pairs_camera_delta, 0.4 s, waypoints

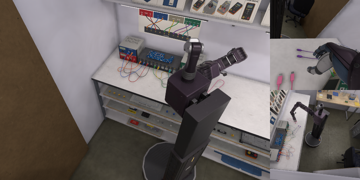R 591 -61 1563, 1 70 71, -99 12 -10, 40, tips 13 13 104, 18 66 105, 4 65 105, -10 66 102, -23 68 92. Base. Camera 2125, -3 -65 -76

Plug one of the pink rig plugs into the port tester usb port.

position x=+8 y=+2 z=+4 rotation rx=+0.2 ry=+3.5 rz=+4.2 grip=-9 thumb thumb_x=+0 thumb_y=+10 thumb_z=-1 index index_x=+0 index_y=-5 index_z=+0 middle middle_x=+0 middle_y=-2 middle_z=+0 ring ring_x=+0 ring_y=-3 ring_z=+0 little little_x=+0 little_y=-3 little_z=+0 | base forward=+0 left=+0 turn_left=+0.0
